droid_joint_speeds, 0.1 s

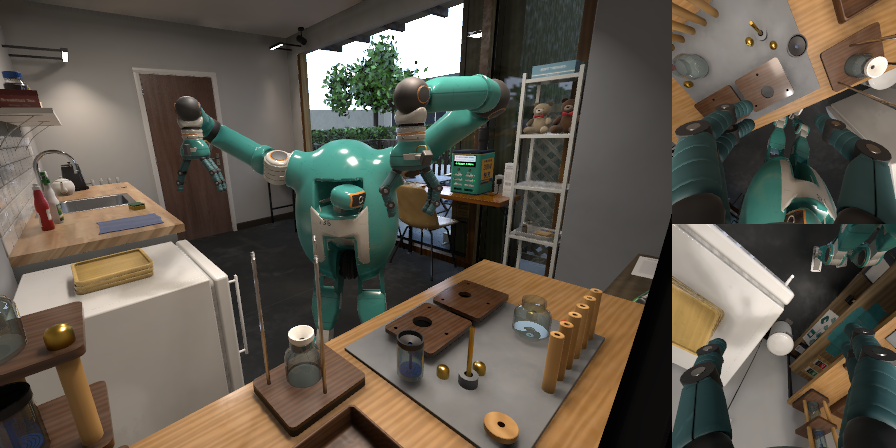R joints 74 126 -43 122 125 -99 -64, 248 -420 1158, 0 -1 -100, 0 100 -1, 126, tips 0 -75 146, 12 74 147, -12 74 147. L joints 128 70 -102 97 -60 87 -23, 454 225 1137, 1 1 -100, 34 -94 -1, 67, tips 0 43 145, 12 -42 147, -12 -41 147. Torso joints 481. Base. Camera 1172 203 1315, -94 -19 -28, -19 98 -5

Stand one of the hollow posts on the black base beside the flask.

[-0.02, -0.04, 0.00, -0.03, -0.02, -0.01, 0.00, 0.00, 0.000, 0.000, 0.000, 0.000, 0.000, 0.000, 0.000, 0.000, 0.000, -0.02, -0.04, 0.00, -0.05, 0.00, 0.00, -0.02, 0.46, 0.000, 0.000, 0.000, 0.000, 0.000, 0.000, 0.000, 0.000, 0.000, 0.000, -0.056, 0.034, 0.16]
